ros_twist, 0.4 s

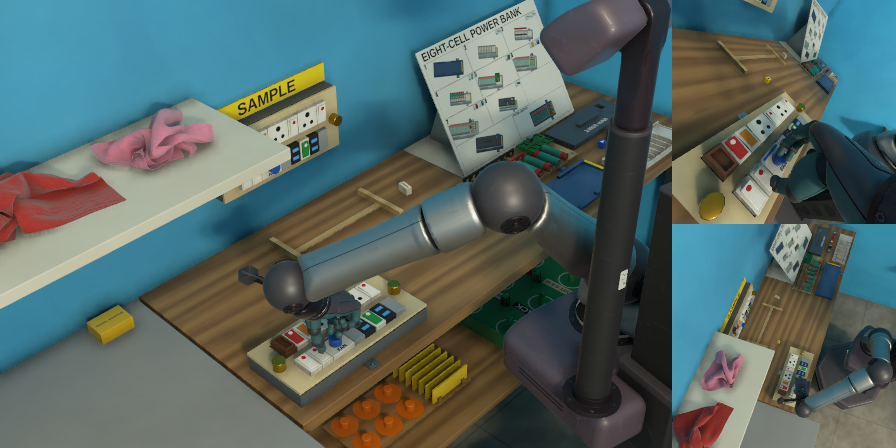R 290 421 73, 2 -1 -100, 48 -88 2, 27, tips 15 24 125, 23 67 124, 6 66 124, -10 40 66, -21 39 59. Base. Camera -785 955 1148, 73 -38 -57, -50 -87 -5

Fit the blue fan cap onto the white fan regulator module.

twist: {linear: {x: 0.002, y: 0.000, z: 0.051}, angular: {x: 0.00, y: 0.00, z: 0.00}}
gripper: {position: 0.033}
thumb: {thumb_x: 0.000, thumb_y: 0.000, thumb_z: 0.000}
index: {index_x: 0.001, index_y: 0.006, index_z: 0.003}
middle: {middle_x: 0.001, middle_y: 0.006, middle_z: 0.003}
ring: {ring_x: 0.000, ring_y: 0.000, ring_z: 0.000}
little: {little_x: 0.000, little_y: 0.000, little_z: 0.000}
cmd_vel: {linear: {x: 0.000, y: 0.000}, angular: {z: 0.000}}
